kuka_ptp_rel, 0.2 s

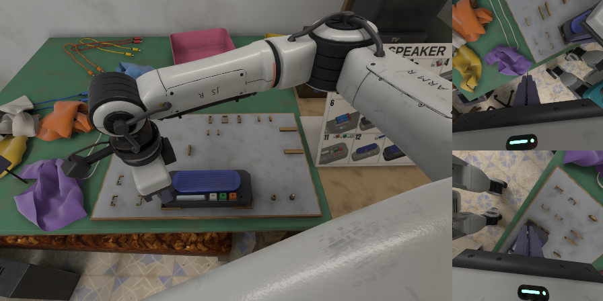R joints 83 10 -92 100 -97 88 -6, 373 27 71, 0 0 -100, 99 12 0, 5. L joints 96 52 -78 106 -82 105 16, 435 246 228, 0 0 -100, -63 -78 0, 2. Torso joints 374. Base. Head -21 54. Camera 138 -26 514, 55 -21 -81, -35 -94 0

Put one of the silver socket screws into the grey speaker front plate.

R: PTP_REL {A1 -0.25, A2 0.12, A3 -0.23, A4 0.05, A5 -0.29, A6 -0.23, A7 -0.03}
R: GRIP(0.0)
L: GRIP(0.0)
